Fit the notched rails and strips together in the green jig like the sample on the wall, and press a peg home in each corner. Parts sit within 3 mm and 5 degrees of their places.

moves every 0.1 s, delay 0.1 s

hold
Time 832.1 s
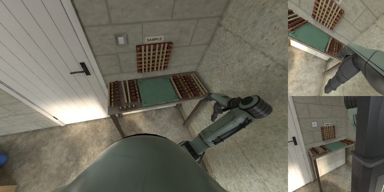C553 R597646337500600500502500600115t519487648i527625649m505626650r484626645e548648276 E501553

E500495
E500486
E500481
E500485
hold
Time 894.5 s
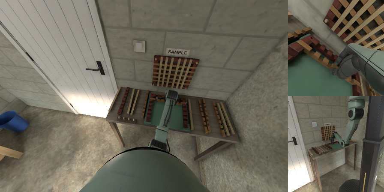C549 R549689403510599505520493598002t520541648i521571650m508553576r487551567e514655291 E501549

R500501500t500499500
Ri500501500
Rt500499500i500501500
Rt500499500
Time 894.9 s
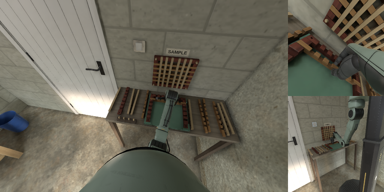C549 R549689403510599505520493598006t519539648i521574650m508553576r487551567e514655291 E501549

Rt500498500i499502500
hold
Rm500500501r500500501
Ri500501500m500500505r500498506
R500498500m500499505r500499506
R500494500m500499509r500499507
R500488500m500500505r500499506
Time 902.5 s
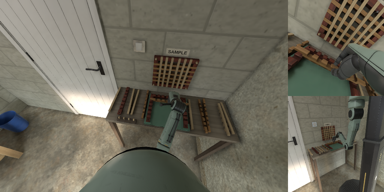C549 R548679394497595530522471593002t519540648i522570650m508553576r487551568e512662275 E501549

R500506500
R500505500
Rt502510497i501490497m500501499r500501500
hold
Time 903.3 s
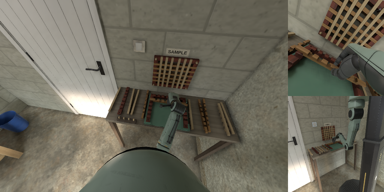C549 R549683394496595532522469593003t520540648i521570650m508554575r487552568e511663273 E501549

R500509500
R500507500
R500505500
R500503498
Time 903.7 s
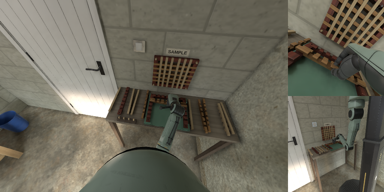C549 R549687394496594533521469593003t520540648i521570650m508554575r487552568e511663272 E501549

R499501497
R499501496
R499501496
R500501497498500500500
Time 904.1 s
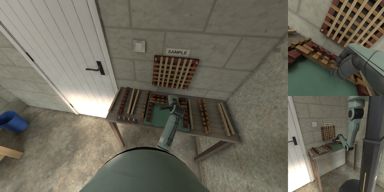C549 R548687393497594533521469592003t520540648i521570650m508554575r487552568e510664271 E501549

R500501498496500501500
R500501500492500501500
R500501502489500502500
R501502503488500502500
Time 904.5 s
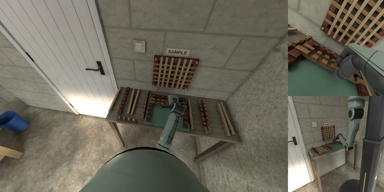C549 R548688392495597523522479595002t519541648i521571651m508554575r487552568e512662275 E501549

R501502503489500502500
R500502503492500501500
R500502502494500501500
hold
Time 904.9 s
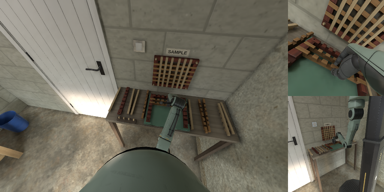C549 R548689393493599510522492597002t519541648i521571651m508554575r487552568e515659282 E501549

R500500500499500500500
hold
hold
Rt502507498i501491497
R500500501t501502499i501497499
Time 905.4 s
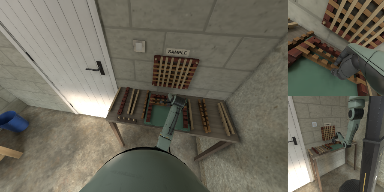C549 R548689393493599509522493597002t519541648i521571651m508554575r487552568e515659283 E501549

Rt500499500i500501500
R500500500
Ri499501500
Rt500499500i499501500
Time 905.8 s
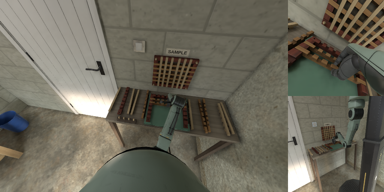C549 R548689393493599509522493597005t519539648i521572651m508554575r487552568e515659283 E501549

Rt500498500i499503500
hold
Ri500502500
Ri500502499m500499506r500498505
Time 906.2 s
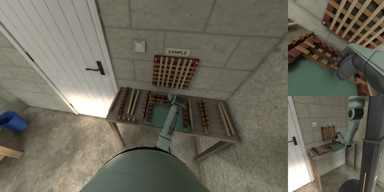C549 R548689393493599509522493597008t519537648i521575651m508554575r487552568e515659283 E501549

Ri500501499m500499505r500499506
R500497500m500499509r500499506
R500493500m499500505r500499506
R500487500i500499500m499501505r500498505
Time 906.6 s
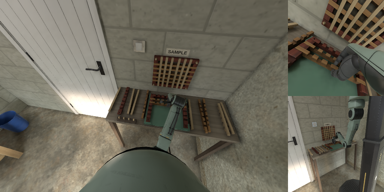C549 R548688393493599509522493597008t519537648i521576650m508553584r487550575e515659283 E501549

R502482499500501500500m500500503r500499504
R511478496499507500500m500500503r500499503
R523478493499514500500
R535485489499522499500m500500502r500500501
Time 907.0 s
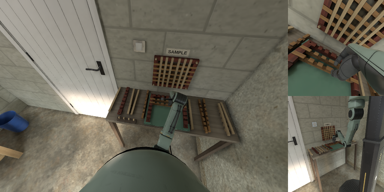C549 R554679391494599509533493594008t519537648i521575650m508553587r487548580e517658285 E501549

R542493486498527498500m500500502
R546497485498529498500
R547499485498530499500
R547501485498530499500
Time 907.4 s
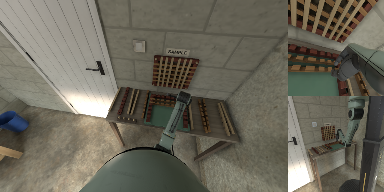C549 R573677385498600508569495572008t519537648i521575650m508553589r487548580e519657286 E501549

R547501485498530498500
R547500485497530498500
R547500485497530499500
R547501486497530499500
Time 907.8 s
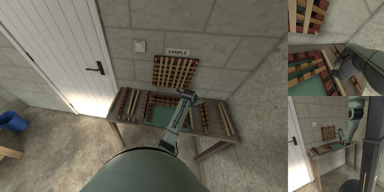C549 R594677378502600505594496535008t519537648i521575650m508553589r487548580e525652292 E501549

R547504486497530499500
R544510486498528499500
R539516488498524499500
R527519491498517500500
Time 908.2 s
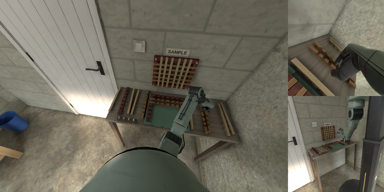C549 R613681372503600501600497494008t519537648i521575650m508553589r487548580e534644300 E501549

R514518496499509500500
R505512498
R500504499500501499500
hold
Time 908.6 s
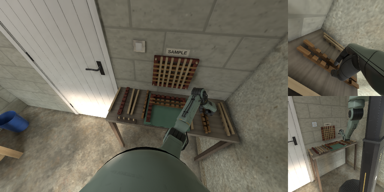C549 R617686371503600500599497485008t519537648i521575650m508553589r487548580e536642301 E501549

hold
R500506501
R500511501
R499511501
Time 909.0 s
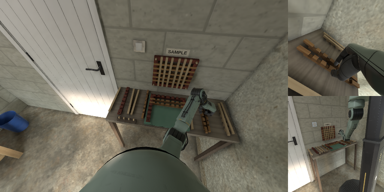C549 R617689371503600500599497485008t519537648i521575650m508553589r487548580e536642301 E501549

R499509500500500499500
R500507500
R500506500t500500501
hold
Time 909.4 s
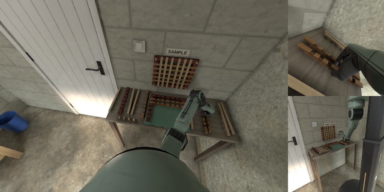C549 R617692371504600500599496485008t519537648i521575650m508553589r487548580e535642301 E501549

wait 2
Ri499501501
Rt501503500i500500501
Rt500506500i500496500
Rt500506500i501493500
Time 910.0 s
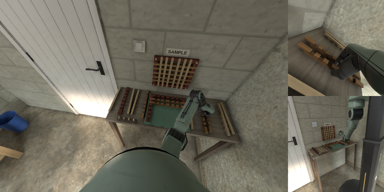C549 R617692371504600500599496485005t520540649i521575651m508553589r487548580e535642301 E501549

Rt500506500i501493500
Rt500503499i500496499
Rt501507497i501493497m500500498r500500498
Rt501511496i502489496m500500496r500500496
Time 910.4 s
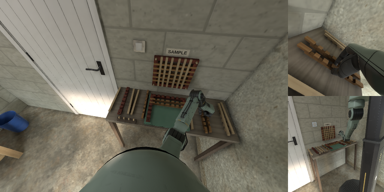C549 R617692371504600500599496485002t519541649i521572651m508553589r487549579e535642301 E501549

Rt501512496i502489496
Rm500500496r500500496
R500495500m500500496r500500497
R500490500i502489497r500500497
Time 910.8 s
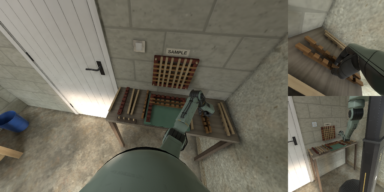C549 R617692371504600500599496485001t519542649i521572650m508553584r487549574e535642301 E501549

R500483500m500500496r500501497
R498478500500499500500
R489472502500493499500t502511497m500500496r500501497
R478472503499487498500
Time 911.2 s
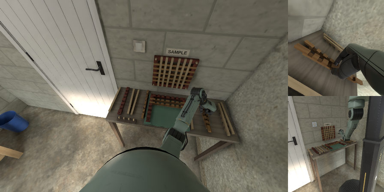C549 R615682372505600500599495490001t519542648i522572651m508553580r487550571e534643300 E501549

R468481505500481497500m500500497r500501497
R461492506500477496500
R459499506500476496500m500501498r500501498
R459501507501475496500
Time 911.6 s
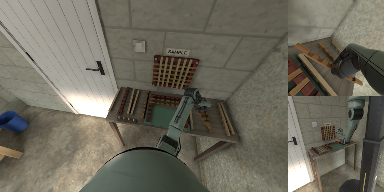C549 R600677374511599502597489522001t519542649i522572651m508553577r487551568e524652292 E501549

R459501507502475497500
R459501506502476497500
R459501506503476497500
R459501506503475497500
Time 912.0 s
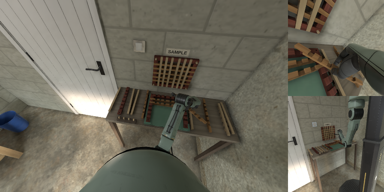C549 R582677377514598510582483555002t519542649i522572651m508554576r487551568e515660281 E501549

R460501506503475498500
R460501506504475498500
R460500506504475498500
R460500506504475499500
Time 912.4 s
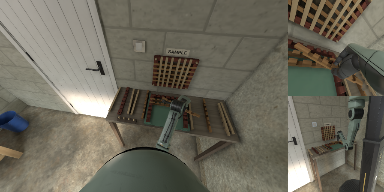C549 R564677380513597519555476580002t519542649i522572651m508554576r487551568e510664271 E501549

R462501506504476500500
R466503506504478500500
R473503505504483500500
R481504503503488501500t503511497i501489496r500501500
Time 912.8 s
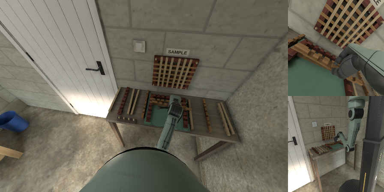C549 R549678383508596528526471592002t519542649i522572651m508554576r487551568e507665266 E501549

R490506501501493501500
R498508500
R501507500
R500505500
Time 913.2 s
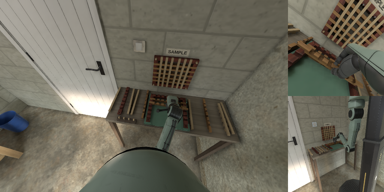C549 R546680383505596529521470593002t520542649i521572650m508554576r487552568e507665265 E501549

R500503500
hold
hold
hold
R500499501500498499500
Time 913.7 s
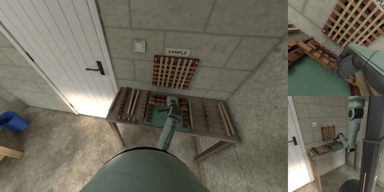C549 R546681383505596529521470593002t520542649i521572650m508554576r487552568e506665264 E501549

R500500502499495498500
R500504501
R500508500
R499510499
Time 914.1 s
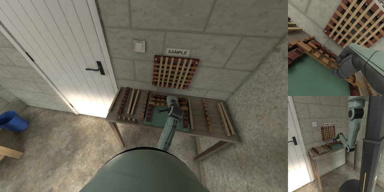C549 R546682383506596529516471594002t521542649i521572650m508554576r487552568e507665265 E501549

R499510499
R500507500
R500505500
R500503499
